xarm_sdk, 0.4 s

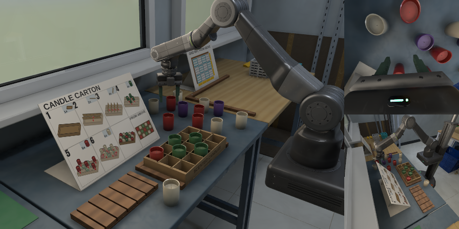R 716 -95 107, 0 1 -100, -69 -72 0, 64. Base. Camera -53 966 625, 53 -74 -41, -81 -58 1
arm.set_servo_cartesian([715.9, -95.3, 106.7, -179.7, 0.3, -44.0])
arm.set_gripper_position(495)
base.move(0.0, 0.0, 0.0)

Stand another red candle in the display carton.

arm.set_servo_cartesian([763.7, -177.1, 103.2, -179.8, 0.0, -44.0])
base.move(-0.1, -0.1, 0.0)
